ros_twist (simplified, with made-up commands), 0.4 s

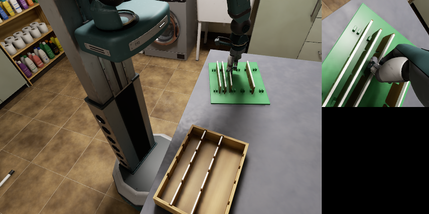R 353 349 43, 21 -51 -83, -17 82 -55, 0, tips 38 72 101, 21 57 127, 5 40 64. Base. Camera 557 -426 671, -45 51 -73, 82 56 -11

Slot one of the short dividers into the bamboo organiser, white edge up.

twist: {linear: {x: -0.001, y: -0.001, z: 0.076}, angular: {x: 0.00, y: 0.00, z: 0.00}}
gripper: {position: 0.000}
thumb: {thumb_x: 0.000, thumb_y: 0.000, thumb_z: 0.000}
index: {index_x: 0.000, index_y: 0.000, index_z: 0.000}
middle: {middle_x: 0.000, middle_y: 0.000, middle_z: 0.000}
cmd_vel: {linear: {x: 0.000, y: 0.000}, angular: {z: 0.000}}
